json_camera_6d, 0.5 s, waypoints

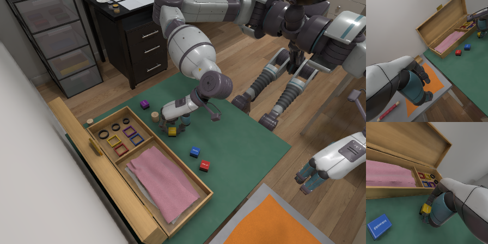R -39 30 801, -13 61 78, -99 -8 -10, 12, tips 21 36 153, 23 82 154, 9 54 91. L 340 148 559, -2 62 78, 86 -39 33, 26, tips 21 -35 153, 30 -81 155, 6 -82 155. Base. Camera 675, 2 -62 -78
{"right": {"position": [-0.039, 0.030, 0.801], "rotation": [0.004, 0.786, -0.619, -0.992, -0.076, -0.103], "gripper": 0.012, "thumb": [0.021, 0.036, 0.153], "index": [0.023, 0.082, 0.154], "middle": [0.009, 0.054, 0.091]}, "left": {"position": [0.340, 0.148, 0.559], "rotation": [-0.506, -0.682, 0.528, 0.862, -0.387, 0.327], "gripper": 0.026, "thumb": [0.021, -0.035, 0.153], "index": [0.030, -0.081, 0.155], "middle": [0.006, -0.082, 0.155]}, "base": [0.000, 0.000, 0.000]}

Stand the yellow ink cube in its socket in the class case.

{"right": {"position": [-0.046, -0.001, 0.760], "rotation": [0.031, 0.786, -0.617, -0.991, -0.056, -0.120], "gripper": 0.000, "thumb": [0.022, 0.046, 0.150], "index": [0.024, 0.072, 0.152], "middle": [0.009, 0.054, 0.083]}, "left": {"position": [0.340, 0.148, 0.559], "rotation": [-0.506, -0.682, 0.528, 0.862, -0.387, 0.327], "gripper": 0.026, "thumb": [0.021, -0.035, 0.153], "index": [0.030, -0.082, 0.155], "middle": [0.006, -0.082, 0.155]}, "base": [0.000, 0.000, 0.000]}
